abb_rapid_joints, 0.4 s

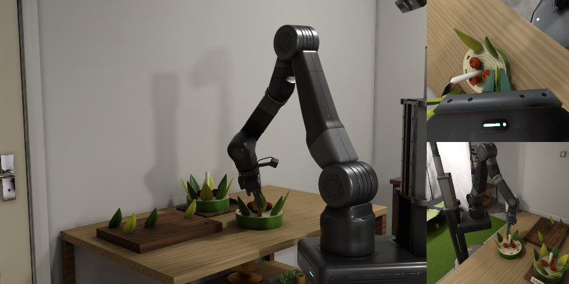R joints 58 34 101 141 -45 160, 236 -376 95, -32 -32 -89, 11 92 -37, 9. Torso joints 450. Base. Camera 536 1431 533, -8 -99 -13, -100 8 -1
MoveAbsJ [58.3,34.0,101.2,141.5,-45.1,159.6], vmax, fine, tool0;
g_MoveTo 8.9;
Set_torso [449.6];
Set_base [0.0,0.0,0.0];

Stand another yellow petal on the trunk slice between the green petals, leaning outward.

MoveAbsJ [58.2,35.3,101.2,140.6,-44.1,160.9], vmax, fine, tool0;
g_MoveTo 8.5;
